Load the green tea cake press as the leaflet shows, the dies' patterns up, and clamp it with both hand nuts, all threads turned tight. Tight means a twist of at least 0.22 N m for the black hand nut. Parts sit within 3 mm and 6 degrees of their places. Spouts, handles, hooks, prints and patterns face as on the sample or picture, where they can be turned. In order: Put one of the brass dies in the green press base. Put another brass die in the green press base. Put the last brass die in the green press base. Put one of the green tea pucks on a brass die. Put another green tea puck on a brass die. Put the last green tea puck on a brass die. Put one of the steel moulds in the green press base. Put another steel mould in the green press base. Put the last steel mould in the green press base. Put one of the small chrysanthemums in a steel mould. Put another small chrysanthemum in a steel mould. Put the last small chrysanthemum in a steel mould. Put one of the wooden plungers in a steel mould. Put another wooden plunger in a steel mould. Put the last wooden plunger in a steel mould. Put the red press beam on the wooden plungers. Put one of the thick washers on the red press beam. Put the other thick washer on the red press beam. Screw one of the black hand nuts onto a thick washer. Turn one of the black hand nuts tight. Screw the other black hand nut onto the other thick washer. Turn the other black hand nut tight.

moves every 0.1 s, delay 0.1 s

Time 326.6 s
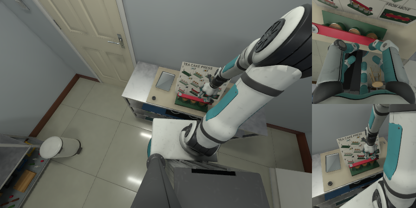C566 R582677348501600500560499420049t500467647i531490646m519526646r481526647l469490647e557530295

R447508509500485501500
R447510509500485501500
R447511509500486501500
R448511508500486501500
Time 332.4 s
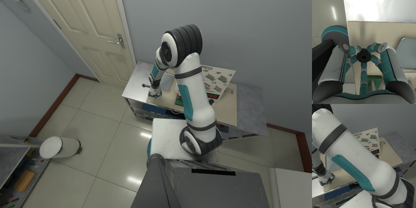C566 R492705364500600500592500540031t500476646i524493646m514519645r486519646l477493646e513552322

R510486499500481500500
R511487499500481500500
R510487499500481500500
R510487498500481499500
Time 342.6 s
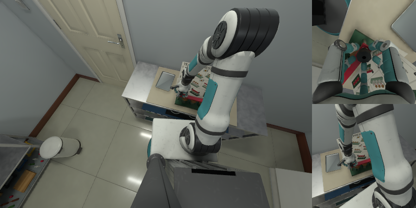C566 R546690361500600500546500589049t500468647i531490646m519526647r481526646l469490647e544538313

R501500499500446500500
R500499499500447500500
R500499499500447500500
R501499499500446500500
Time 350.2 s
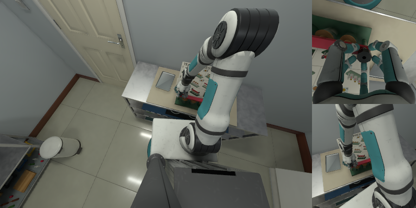C566 R546691361500600501440499580046t500469646i530490647m518525646r482525647l471491647e544538313

R501499499500447500500
R501499499500447500500
R500499499500447500500
R500500499500446500500
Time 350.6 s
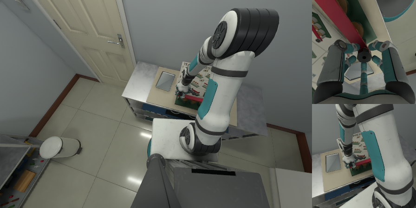C566 R546691361499600500400499504046t500469646i530490647m518525646r482525647l471491647e544538313

R501500499501446500500
R501499499501447500500
R501499499500447499500
R501499499500447499500
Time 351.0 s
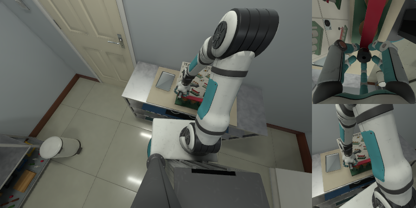C566 R546691362500600500427500431046t500469646i530490647m518525646r482525647l471491647e544538313

R501499499500447500500i499500500l501500500
R501499499500461501500t500503500i496501500m498497500r502497500l504501500
R501499499500483500500t500504500i495502500r503496500l505501500
Rt500504500i495502500m497496500r503496500l505501500
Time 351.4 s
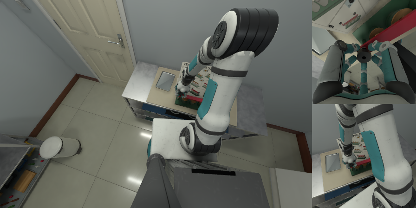C566 R546691362500600500474500404041t500471646i527491647m517523646r483523647l473491647e544538313

Rt500504500i495502500m497496500r503496500l505502500
Rt500504500i494502500m497496500r503496500l500500499
Rt500504500i499500499m500499500r500500499l500500499
Rt500501500i497501499m499499500r502498499l503501499
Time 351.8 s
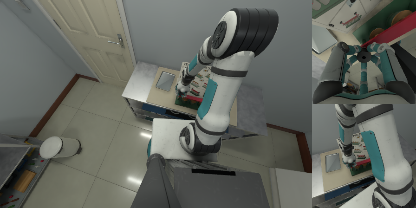C566 R546691361500600500473500404035t500475647i525492648m515520647r484521647l474492647e544538313

R500500499501514501500t500506497i488504494m494491495r508491495l513504495
R500500499501535501500t500511494i481506490m489485491r512484491l520506491
R501500499500549500500t500513493i478508488m487483489r513482489l521506489
R501499499500553500500t500514493i477508487m486483488r512482488l522506488
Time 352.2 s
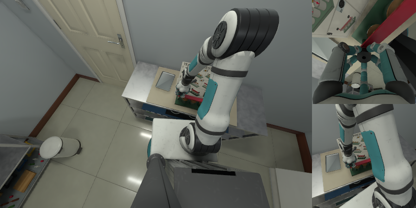C566 R546691361500600501443500418032t500476646i524492647m515519646r486520646l476493647e544538313

R501499499500554500500i476508486m485482487r513481487l523506487
R501499499500554500500t500514493r513481488
R501499499500553501500m485483488
R501499499500553501500i476508487
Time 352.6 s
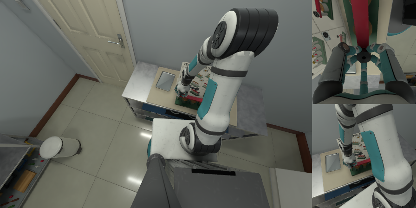C566 R546691361500600500401500483031t500476646i523492647m514519646r486519646l476493646e544538313

R501499500500554500500
R501499500500554500500
R501499500500554500500
R501499500500554501500
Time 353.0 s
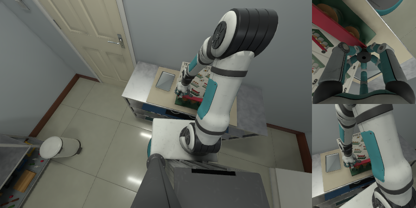C566 R546691361500600500419500558031t500476646i523493647m514519646r486519646l476493646e544538313

R501499500500553501500
R501499499500553500500
R501499499500554500500
R501499499500554500500
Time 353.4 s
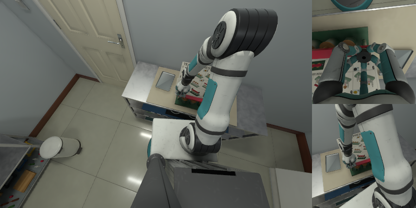C566 R546691361500600500495500600031t500476646i523493647m514519646r485519646l476493646e544538313

R502499499500554500500r514482488l523505488
R502499499501554500500
R501499499501554500500
R501499499500553501500
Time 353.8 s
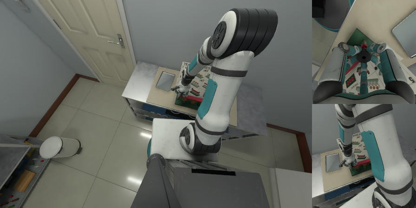C566 R546691361500600500568500573031t500476646i523493647m514519646r486519646l476492646e544538313

R501499499500553501500
R501499499500554500500
R501499499500554500500
R501499499500553500500
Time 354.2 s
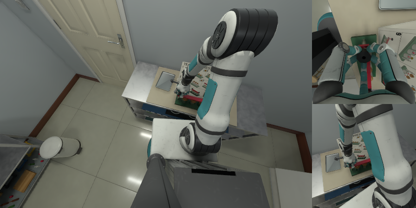C566 R546691361500600500599500513031t500476646i523493647m514519646r486519646l476492646e544538313

R501499499500553500500
R501499499500554500500
R501499499500554500500t500515492m484484488l523505488
R501499499500554500500
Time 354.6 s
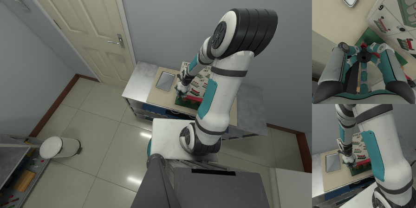C566 R546691361500600500579500438031t500476646i523493647m514519646r485519646l476492646e544539313

R501499499500553500500
R501499499500547500500t500510495i484505492m490489493r510488493l516503493
R501499499500527500500t500502499i496501499m498497499r503497499l504501499
Rt500499500i501500500m501500500r500501500l499500500
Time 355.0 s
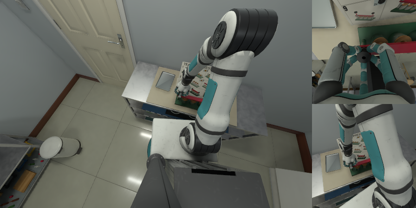C566 R546691361500600500520500402032t500476646i523493647m514519646r485519647l476492647e544539313

R501499499500499500500
R501500499500491500500t500499499m500501499r500500499
R501500499501472500500i500500499r500500499l500500499
R501499499501455500500t500496500i503498500m502503500r499503500l497499500
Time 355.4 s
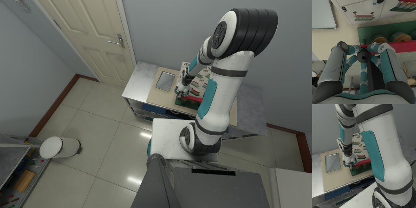C566 R546691362500600500527500404036t500474646i525493647m515521646r483521647l474492647e544539313

R501499499500448500500t500494500i506497499m504505500r498505499l495498499
R501499499500447500500t500494501i505498500r498505500l496498500
R500499499500446500500t500497501i503499500m502502500r499503500l498499500
R500499499500446500500t500500501
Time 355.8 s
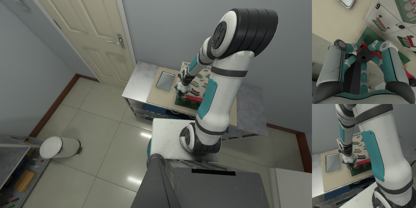C566 R546691361500600500586500450047t500468646i530490647m518525646r482525646l470490646e544538313

R501499499501447500500
R501500499501447500500i499500500
R501499499500446500500r500499500
R501499499500446500500
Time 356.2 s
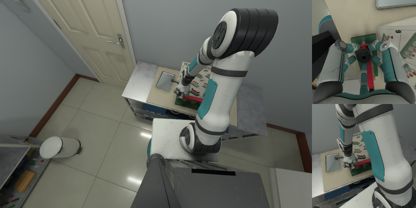C566 R546691361500600500596500526047t500469647i530490647m518525646r482526646l470490646e544538313

R501499499500447500500
R501499499500447500500
R500499499500446500500
R501500499500446500500
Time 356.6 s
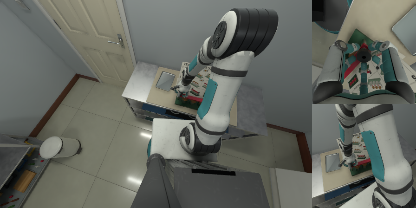C566 R546691361500600500549500587046t500469647i529490647m518525646r482525646l470490646e544538313

R501500499500446500500
R501499499501447500500
R501499499501447500500
R501499499500446500500
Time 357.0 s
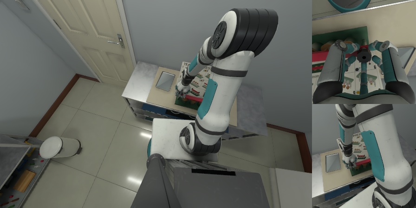C566 R546691361500600500472499596046t500469647i529490647m518525646r482525646l470490646e544538313

R501499499500446499500
R500499499500447500500
R500499499500447500500
R501499499500446500500
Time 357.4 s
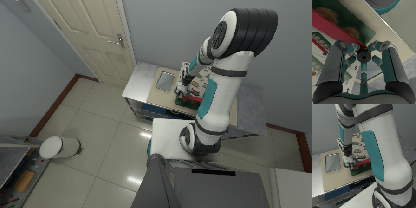C566 R546691361500600500407500538046t500469647i529490647m518525646r482525646l470490646e544538313

R501499499501446500500
R501499499501447500500
R501500499500447500500
R501500499500446500500
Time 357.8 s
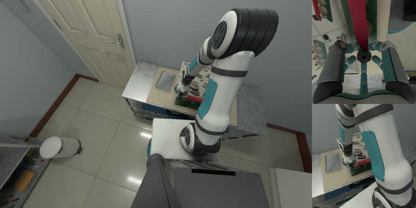C566 R546691361500600500405500470046t500469647i529490647m518525646r482525646l470490646e544538313

R501499499500446500500
R501499499501447500500
R500499499501448500500t500502500i499500500l501500500
R500499499500465500500t500505500i495502500m498497500r502497500l504501500
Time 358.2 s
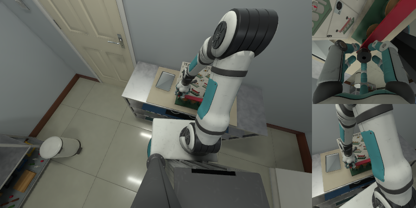C566 R546691361499600500455500411046t500469647i529490647m518525646r482525646l470490646e544538313

R501499499500486500500t500505500m497497500r503496500
Rt500505500i495502500m497497500l505502500
Rt500505500i495502500m497497500r503496500l505502500
Rt500501500i495502500m498496500r500501500l505502500
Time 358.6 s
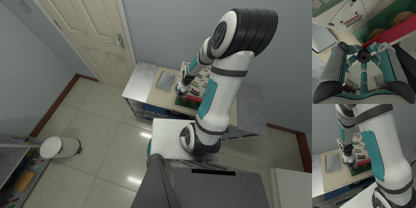C566 R546691361500600500475500403037t500474647i524492647m516522646r484522647l475492647e544538313

Ri499500500m498496501l505502500
Rt500504498i495501498m499498499r503496498l504501498
Rt500511495i487504493m493491494r508488494l512504493
R501500499500509500500t500517492i479507488m489484489r513482489l520506488
R501499499500529500500t500518491i477508486m487482488r514481488l522507487
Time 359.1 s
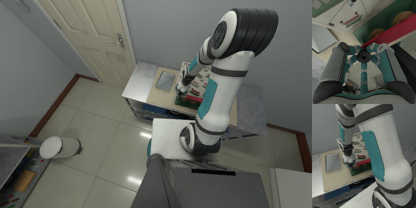C566 R546691361500600500470500404034t500476647i522492647m514520646r485521646l477493646e544538313

R500499499500546500500i478508487
R500499499500552500500r512480489l522506488
R500499499500553500500
R500499499500554500500
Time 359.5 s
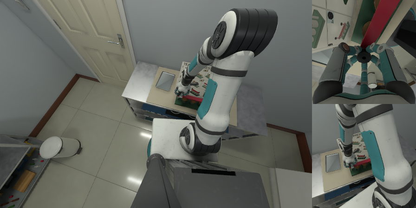C566 R546691361500600500420500440033t500477646i522492646m514520646r486521646l477493646e544539313

R501499499500554500500
R501499499500554500500
R500499500500554500500
R501499500500554501500
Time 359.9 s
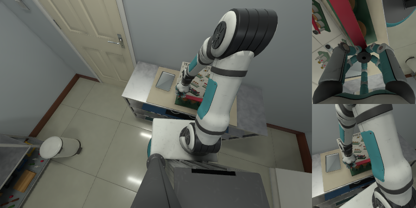C566 R546691361500600500401500515033t500477646i522492646m514520646r486521646l477493646e544539313

R501499500500554501500
R501499500500554500500
R501499500500553500500i478509487r511479488l522505488
R501499500500553500500
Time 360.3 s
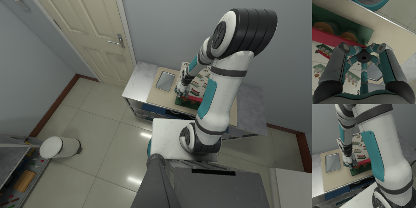C566 R546691361500600500442500581033t500476646i522492646m514519646r486521646l477493646e544539314

R501499500500554500500
R501499500500554500500
R502499500501554500500
R502499500501554500500
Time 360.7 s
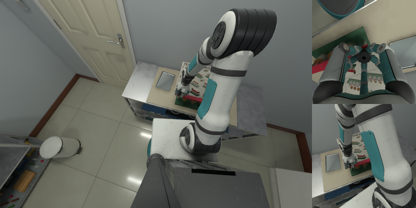C566 R546691361500600500517500599033t500476646i522492646m514519646r486521646l477493646e544539314

R502499499500554501500
R502499499500553501500
R502499499500553500500
R502499499500554500500
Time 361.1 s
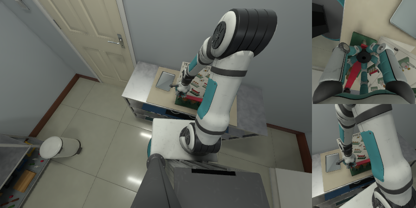C566 R546691361500600500587500548033t500476646i522492646m514519646r486521646l477493646e544539313

R502499499501554500500
R502499499501554500500i479510487r510479488l522504488
R502499499500554500500
R502499499500554501500
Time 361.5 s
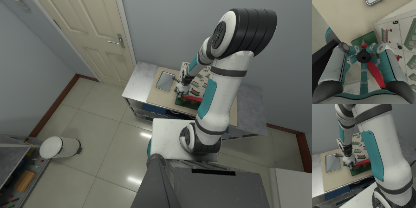C566 R546691362500600500598500481033t500476647i522493646m514519646r485521646l477492646e544539313

R501499498500554500500
R501499498500554500500
R501499498500553500500
R501499498500551500500t500513494i483507491m491486491r509483491l518505491
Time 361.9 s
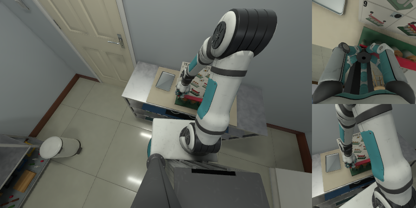C566 R546691361500600500554500416033t500476647i522493646m513520646r485520646l477492646e544539313

R501499498500533500500t500505498i493503497m496494497r504493497l507502497
Rt500499500i501500500m500501500r500500501l500499500
Rm500501500r500501500
R500499499500496500500m500501500r499501500l500500499
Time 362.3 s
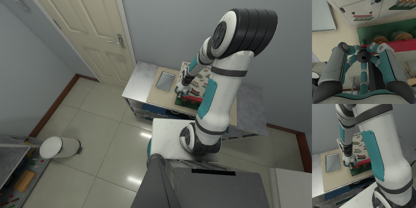C566 R546691361500600500519500402036t500474647i524492647m514521646r484522647l476491647e544539313

R500499499500479500500t500500499i500501499m500501499l500500499
R501499499500459500500t500498499i502500499m501502499r498502499l498500499
R501499499500449500500t500495499i506498499m504504500r497504499l495499500
R501499499501447500500t500495499m505504500r498503500l494499500
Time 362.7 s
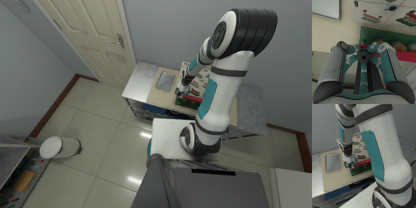C566 R546691361500600500564500423041t500472646i526492646m515523646r483523646l474490646e544539313

R501500499501447500500t500497500i504498500m503503501
R501500499500447500500i501499501m501501501l498500501
R501499500500447500500l500500501
R500499500500447500500m500499500
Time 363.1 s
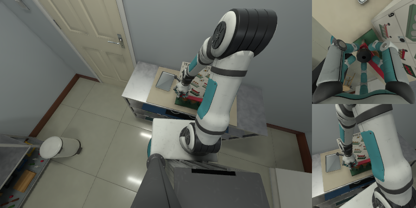C566 R546691361500600500600500491047t500468646i530490647m518526647r481525646l469490647e544539314

R501499499500447500500
R501499499500446500500
R501499499501446500500
R500499499501447500500
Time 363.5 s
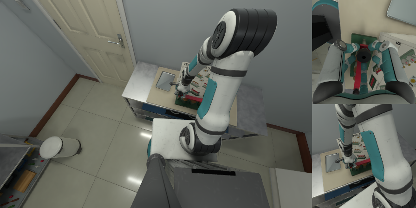C566 R546691362500600500576500565047t500469646i529490647m518525647r481525646l470490647e544539313

R501499499500447500500
R501499499500447500500
R501500499500447500500
R501499499500447500500
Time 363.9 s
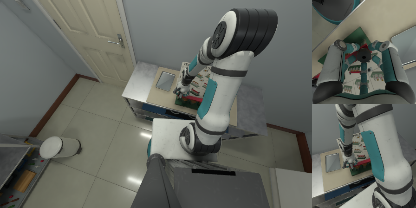C566 R546691361500600500518500598047t500469646i529490647m519525646r481525646l470490647e544539313

R501499499500447500500
R501499499500447500500
R500500499500446499500
R500499499501446500500
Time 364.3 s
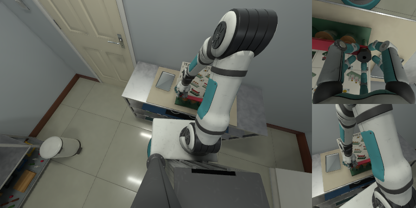C566 R546691361500600500443500582047t500469646i529490647m519525646r481525646l470490647e545539314

R501499499500447500500
R501499499500447500500
R501499499500447500500
R501499499501447500500
